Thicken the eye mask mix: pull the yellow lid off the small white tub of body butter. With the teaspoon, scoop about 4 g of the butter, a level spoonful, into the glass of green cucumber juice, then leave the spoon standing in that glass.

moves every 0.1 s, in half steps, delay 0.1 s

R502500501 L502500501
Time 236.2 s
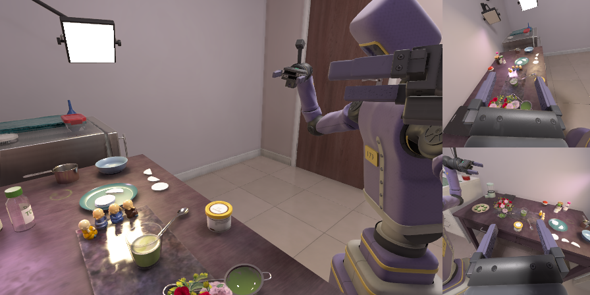C519 R551512448445507417418478553068e598561487 L535509326423507563561537570068e583559302

R498506495 L499508506497500497500
R489518486502498496500 L493520515493500492500
R477534474504496495500 L486536526487502485500
R466548464505496494500 L479550536482502476500
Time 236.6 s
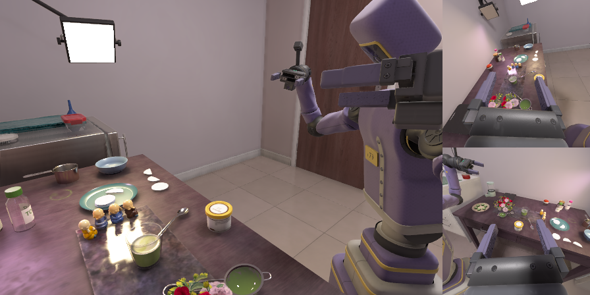C519 R547518443447510416416480551068e597562486 L532515330425518563565536567068e584559302

R459558459507496490500 L474558541478502472500
R455564455507494490500 L475560544477502474500
R454566452507494490500 L475560544477502474500
R454566452507496490500 L475560544478504472500
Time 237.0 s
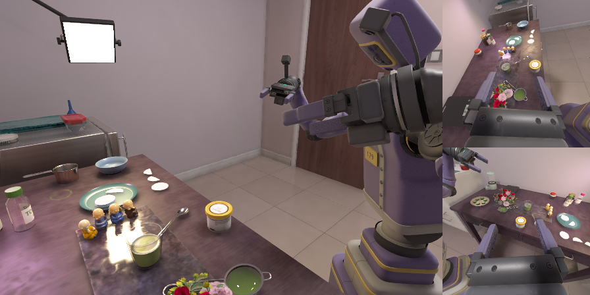C519 R536532433451518415413484546068e594566483 L525528340432544559573533560068e585555300

R454568452508496488500 L476560542478504472500e493456490
R454568452508494488500 L477560540478502472500e478460499
R451568453507494490500 L477560540478502472500e456478515
R451566453507496490500 L477560540477502474500
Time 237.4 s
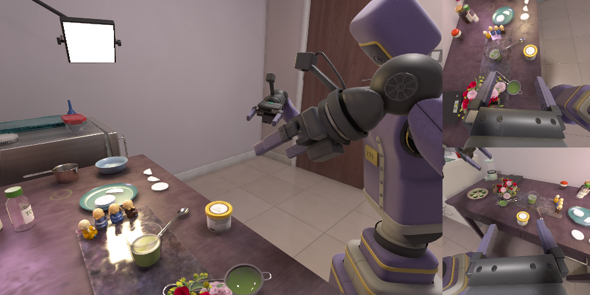C519 R525547422457527414410489542068e588570477 L519542349445567550581526553068e581548300

R452566451508496488500 L477558540477502474500
R454568452508494488500 L478558543477502474500
R454568452507494490500 L478556543477502474500
R453566454509496491500 L478556543477502474500
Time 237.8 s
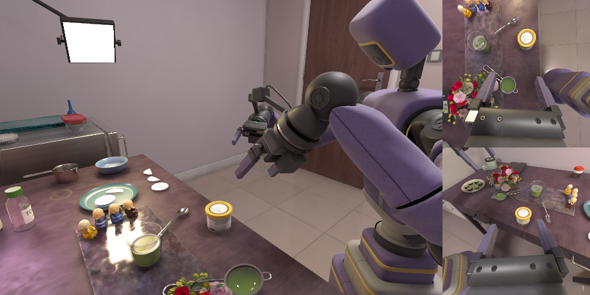C519 R514562411464534413407495537068e580572469 L513556358462584538586517548068e567549309

R457566456509496491500 L479556541478502472500
R461568456506496492500 L479556541478502472500e451494559
R466568460505498494500 L479556541477502474500e454488561
R471570462505498494500 L478558543479502475500e457486564
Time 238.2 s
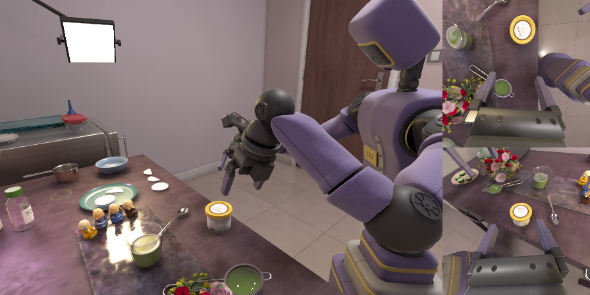C519 R506575403468540414406498534068e573574459 L509567366480595524589508545068e556548322

R479568468 L479566541481502478500e466494564
R486566474501500498500 L480572539486502483500
R492556479501500498500 L488564532492500490500
R496540485 L494548522495500496500
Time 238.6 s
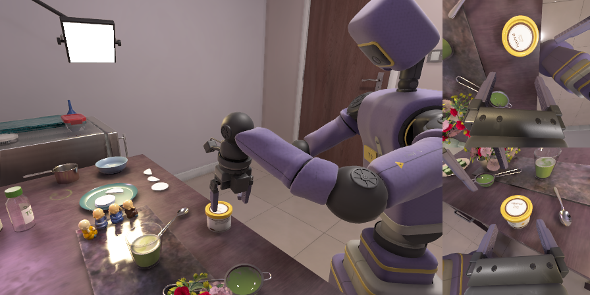C519 R501591396470542414406500533068e571576451 L504583375494599512590500543068e550549334

R500522491 L498526510
R503508499 L501510503
hold
hold
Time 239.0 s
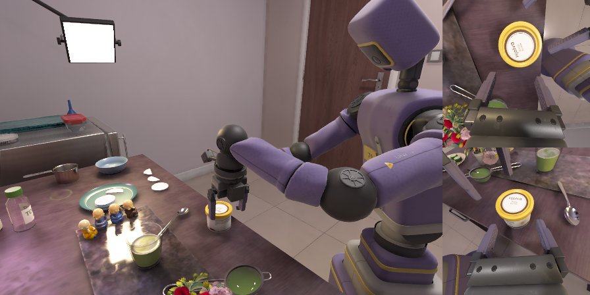C519 R501593396470542414406500533068e571576450 L503586376494599512590500543068e550550336

hold
R503498499
hold
L506496501
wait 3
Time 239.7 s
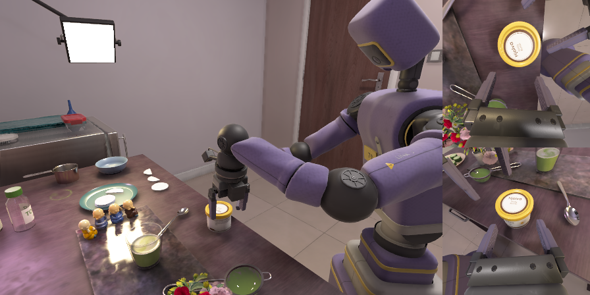C519 R501593395470542414406500533068e571576450 L503585376494599512590500543068e550550336

R504496502 L503496499
Re494504495 Le496502505
Re493510497 Le494508504
R503496499e491514500 Le493512506
Re489518504 L504496500e491514505
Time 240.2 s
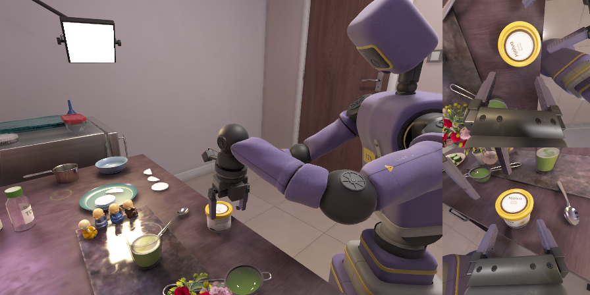C519 R501593395470542414406500533068e570579450 L503585376494599512590500543068e549552335

Re489522506 Le491516505
Re489524506 Le489518506
Re486528507 Le489520506
Re484530506 Le487522505
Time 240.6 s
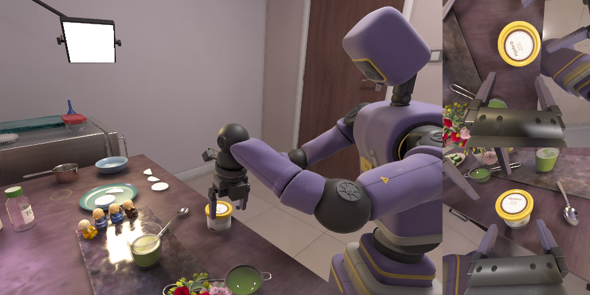C519 R501593396470542414406500533068e568585452 L504585376494599512590500543068e547556335

Re482530505 Le488524508
Re482528505 Le487522509
Re482528505 Le488522508
Re481528502 Le487522509
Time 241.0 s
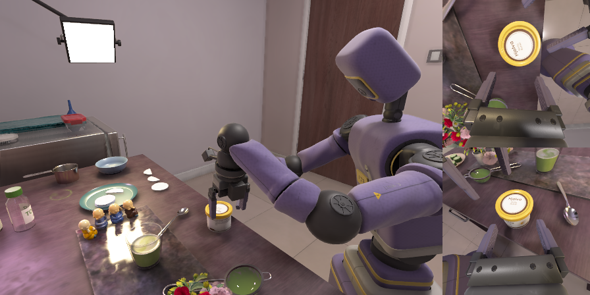C519 R501593396470542415406500533068e565592455 L504585376494599512590500543068e545561335

Re481526502 Le487520509
Re482522501 L504500502e490518508
Re485520500 Le490516508
R503500499e487516500 Le491514509
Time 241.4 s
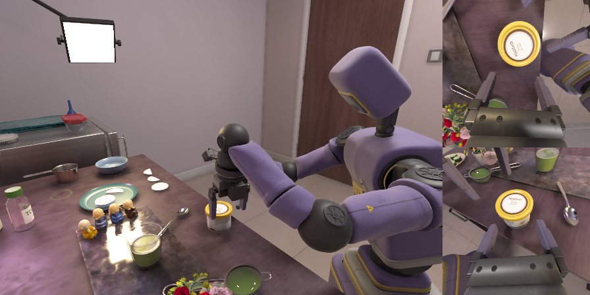C519 R501593396470542415406500533068e562597456 L504585376494599512590500543068e543565336

Re489512499
L503500499
hold
hold
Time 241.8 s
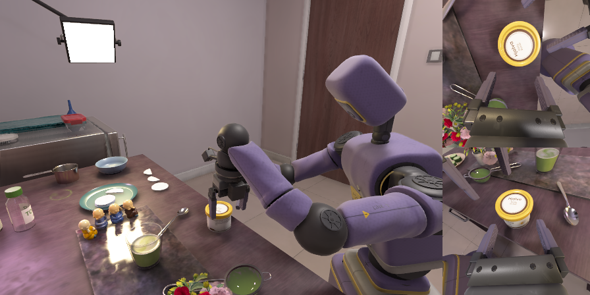C519 R501593395470542414406500533068e561599456 L504585376494599512590500543068e542567337

hold
R499506488 L502508505
R496512476 L499514511
R494514471 L497516512e497500507
R493514472502500501500 L497516512e497498505
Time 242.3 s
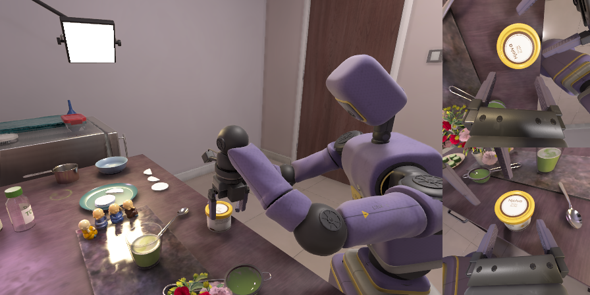C519 R500595391470542414406500533068e560600453 L503588377494599512590500543068e542567337

R494512475 L497516512e498500508
R496510476 L497516512e498500510
R497510479 L497514512e497498512
R495508482500500500496 L497510512e496496514
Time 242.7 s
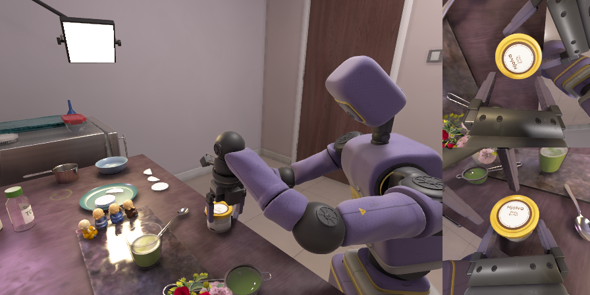C519 R498598386470543415406500533068e559600449 L501591380494599512590500543068e541567338

R498504490 L499506511502500501500e498496510
L500504509e498498508
R504498500500500500496 L498502508e497494512
L498500508e497492512
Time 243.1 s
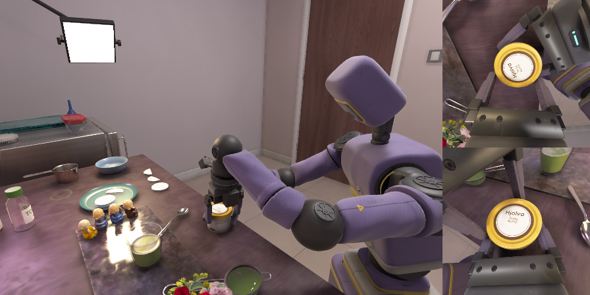C519 R497599384470543415406500533062e558600448 L500593382494599513590500543068e541566339

R504498502500500500496
hold
R504498500500500500496
L502500501500498500496
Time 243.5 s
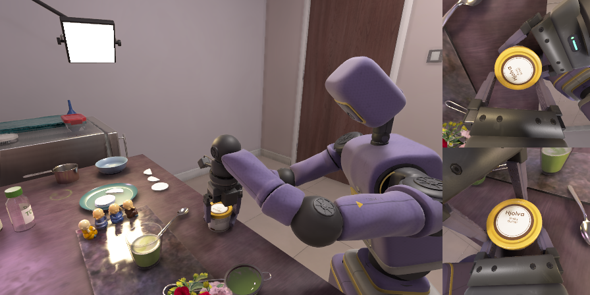C519 R497599385470543415406500533058e558600448 L500593382494599513590500543068e541565339

R504498500500500500496
L502500501500500500496
R504498500500500500506
L502496501499500502496
R504498500499500502506 L503492499
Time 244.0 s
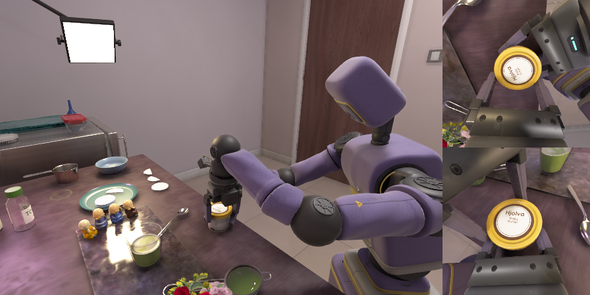C519 R497598385470543415406500533057e558600448 L500593383495599513590499543066e541565340

L503486499e500486504
L504482500e499478506
L504480500
L503480499
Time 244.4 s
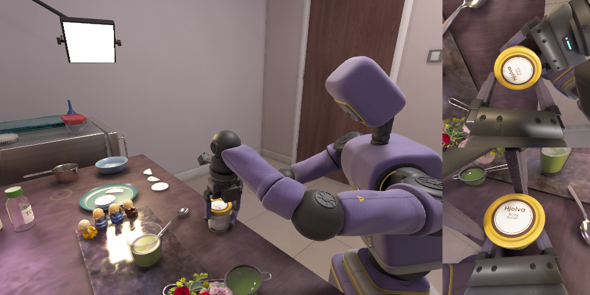C519 R497599384470542415406499533057e558600448 L500589383494599512590500543066e541561340

R502498501500500500506 L502484501
L504492502
L504496500
hold
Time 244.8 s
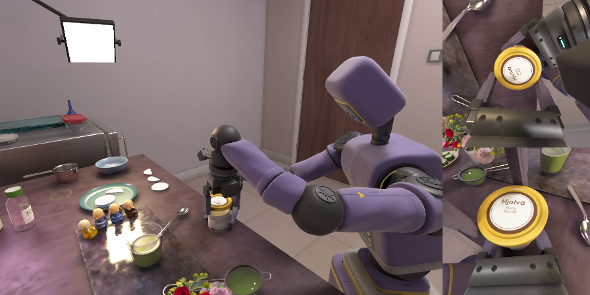C519 R497599384470542415406500533056e558600448 L500587383494599513590500543066e541560340

hold
hold
R504498500
R506496501
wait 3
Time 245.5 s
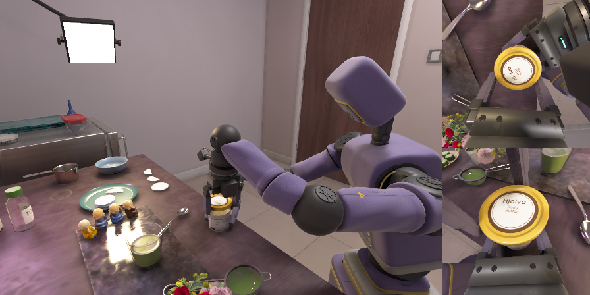C519 R498598385470543415406500533056e558600448 L500587383494599513590500543066e541560340

L510500483
L519500463500498500500e510496463
L534500441496496498500e520490443
R501498498 L550504426492496494500e528490434
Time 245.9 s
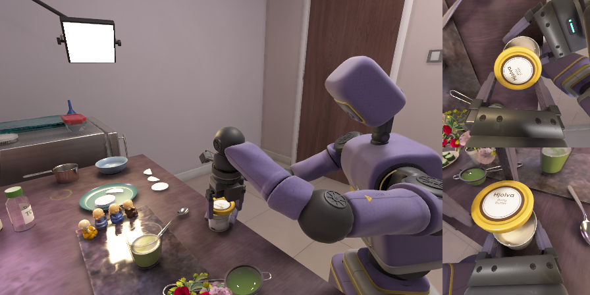C519 R498598385470542415406500533056e559600448 L504587375494599511590500544066e544559332

R490498489 L556518431486494491500
R481498480 L556534446486492491500
R485498489 L538550465490496493500
R496498498500500500512 L520554481
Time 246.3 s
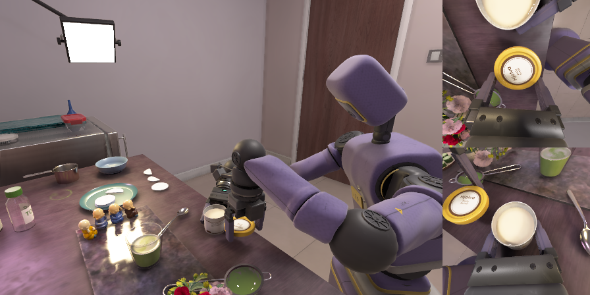C519 R494598381470543415406500533056e557598445 L514595363499600503588500548066e550561320

L510544493
L507528499500500500510
L504514500
R505496503
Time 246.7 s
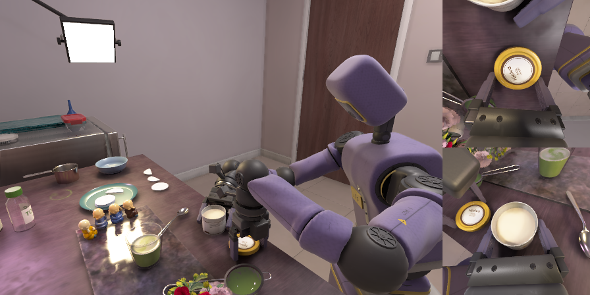C519 R494598382470543415406500533068e556597445 L515602362499600503588499548068e551565318

R509488515
R512476527 L504494502
R515466540 L505480498
R518460546500502500497 L505464494501500503497
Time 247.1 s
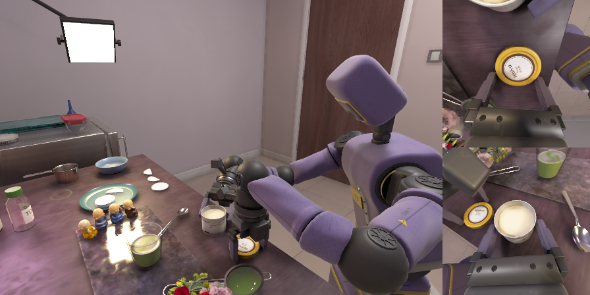C519 R496594387470543415406500533068e557597449 L515600361499600503588499548068e551564318

R509458548503506499500 L502446490509502504500
R492462545503512497496 L500436487517506506496
R471474529506520496496 L496440485525508507500
R453486511509528495500 L491450485529510509496
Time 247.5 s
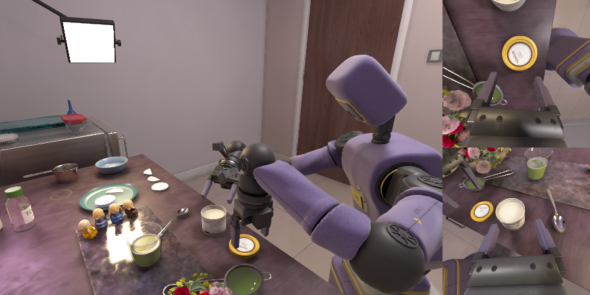C519 R494586396463546419409500542061e556592454 L515588358495599515590498544064e555561314

R446492502510530493496 L490456484531510510500
R444494503510532493500 L491458485531510510496
R443498500511532494496 L492458488529510509500
R443504496511530494500 L492460490527508508496
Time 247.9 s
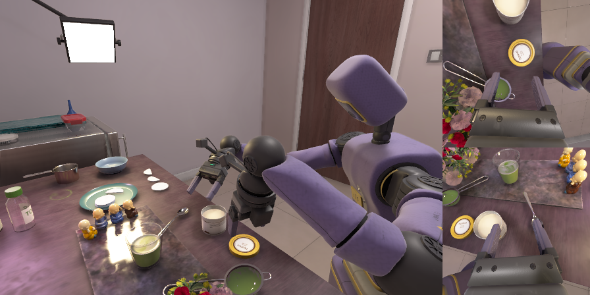C519 R479586396447555435423501564053e551585449 L512578354490591540593495535052e559561310

R446516488508524497496 L495470491521506507500
R454530481505516498500 L498480495515504505500
R469532481503508499496 L500488500507502503500
R484526486
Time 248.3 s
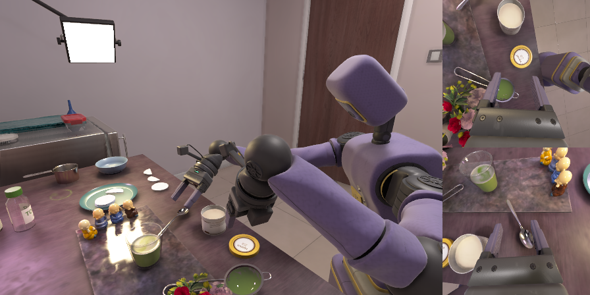C519 R470591392442558442429500571045e548579439 L510574353488586549594494532052e560561309

R497514492499500502496
R503504497 L504498502500500500497
R506498501500500500496 L504498502500500500497
R506498501
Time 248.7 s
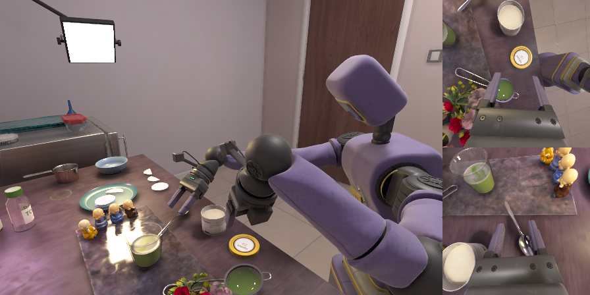C519 R469593391442558442429500571037e548579437 L511574353488586549594495532049e560561309

R505498503500500500496 L504500502
R505498503
hold
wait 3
R510498502 L503498503
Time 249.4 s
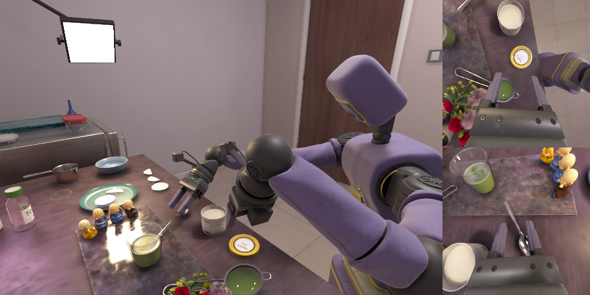C519 R468593391442558442429500571033e548579437 L511574353488586549594495532049e560561308

hold
hold
hold
R501512498499502502497
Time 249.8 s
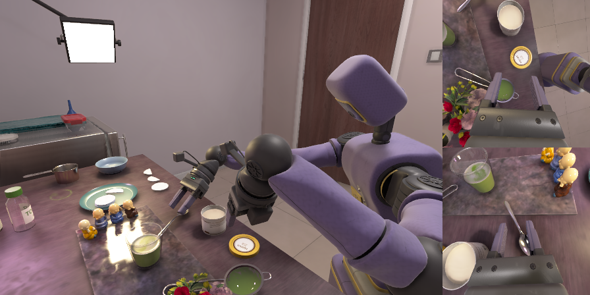C519 R469593391442558442429500571033e548579437 L511574353488586549594495532049e560561309

R496526494499502502495
R498528495
R503520499
R505510503
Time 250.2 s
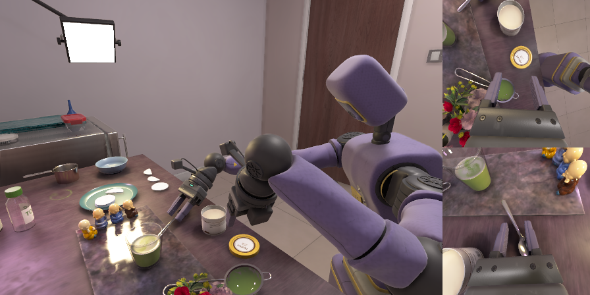C519 R467599390441557443430500571028e548580434 L511574353488586549594495532049e560561309

hold
R508498502
R508498502500500500472
hold
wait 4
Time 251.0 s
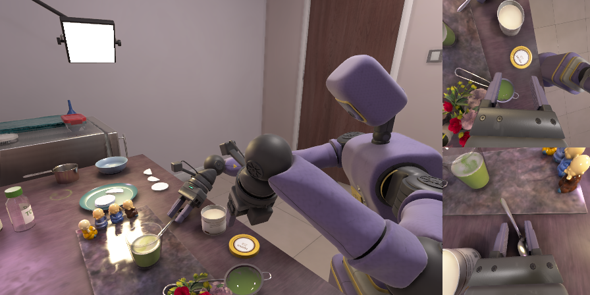C519 R467599390442557443430500571028e549580434 L511574353488586549594495532049e560561309

hold
hold
hold
hold
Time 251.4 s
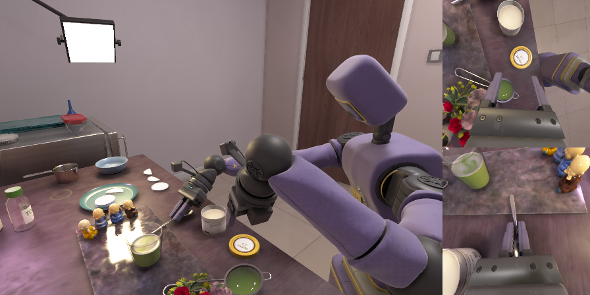C519 R467599390442557443430500571007e549580434 L511574353488586549594495532049e560561309

R508494502
R512480503 L502498501504502502500
R517464501499498502500 L502496501508504502500
R526446492497494501500 L500496500510504502500
R534432485495488502500e496488505 L500494500511504505497
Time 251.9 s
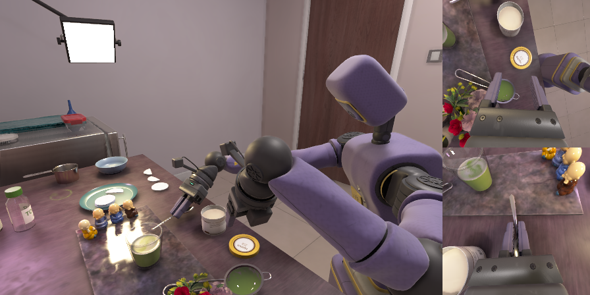C519 R469594389442557442429500571007e548579437 L510574353489584552595494530049e561562308

R542432480492480503500e497492503 L501494498515504505500
R547440473489474504500e498496499 L501494498517504506495
R547456473487470505500 L499492497517506506500
R547474475485470504500 L499492497517506506500
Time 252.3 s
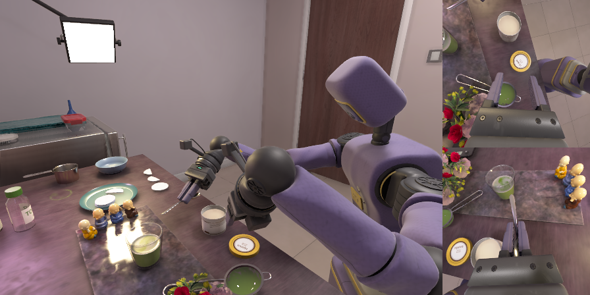C519 R477581384451552430419502559007e548579438 L510573352487577562596495526044e562564306

R546486477485470504500 L498494499519506507500
R545492479487468505500 L499494497519506507496
R545496479487468505500 L499492497519506507500
R545496479487470505500 L501492498519506507500
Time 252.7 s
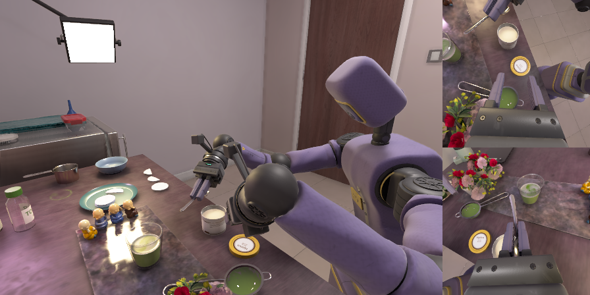C519 R486578379467542416408504538007e549583439 L509572351487567573598496521040e564566305

R544494481487470505500 L501492498519506507500
R544494481487468505500 L499492497517506506496e499504502
R546496482488468503500 L499494497517506506500
R546496482488470503500 L501494498517506506500
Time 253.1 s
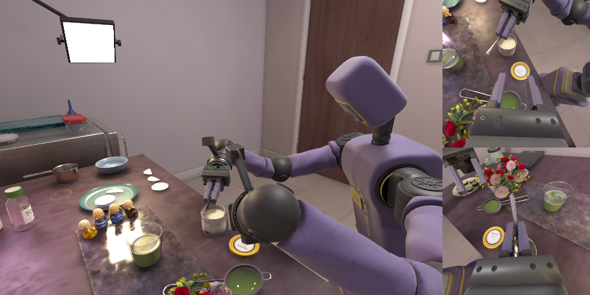C519 R496577374489532406401503512007e550585437 L508570350488554583599498515036e565567304

R543494483487470505500 L501494498515504505500
R541494483487472505500 L501494498512504503500
R534496489490478502500 L503494499509504504500
R525498494495486502500 L504496502507502503497
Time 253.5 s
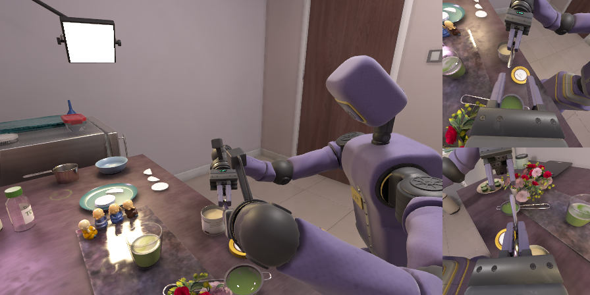C519 R504576370506524403400501493007e550587434 L508569350489546588599499512036e565569304

R514498498 L502498501504502502497
R506498501500498500500 L504498502500502500497
L503498503500500500500
hold
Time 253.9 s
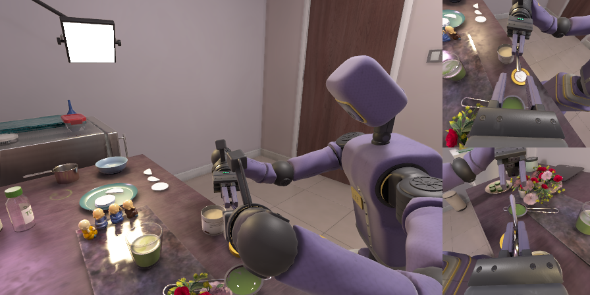C519 R505576370511522403401500489007e550586433 L507569349490543590599500511033e565569304

L504498502
hold
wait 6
L507502514498494499500
L508506526494490499495
